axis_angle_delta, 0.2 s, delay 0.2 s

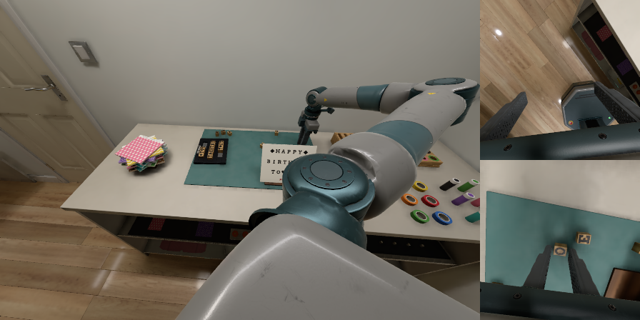R 206 -784 36, 0 0 -100, -55 83 0, 32. L 579 218 263, 0 0 -100, 0 -100 0, 128. Base. Head -55 46. Camera 99 -68 589, 40 -57 -72, -82 -57 0

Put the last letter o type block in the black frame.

right position: 0.0 0.0 -0.6; rotation: -0.84 -0.54 0.00 0.4; gripper: 1.8
left position: 0.0 0.0 0.0; rotation: -0.70 -0.71 0.02 0.1
base: 0.0 0.0 0.0
